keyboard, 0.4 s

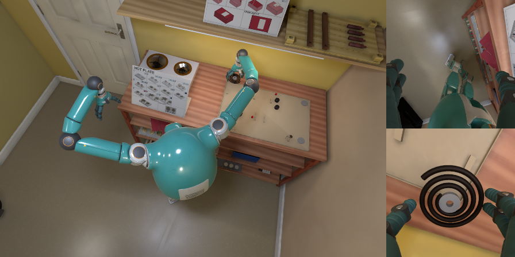R 364 1320 1136, -1 100 1, -98 -1 -21, 98, tips 0 -59 146, 12 56 147, -12 55 147. L -449 1115 700, 0 100 0, 66 0 75, 126, tips 0 75 145, 12 -74 147, -12 -74 147. Base. Camera 2313, 3 89 46, 100 -3 0

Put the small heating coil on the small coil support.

R> x15 B 34 40 6.4
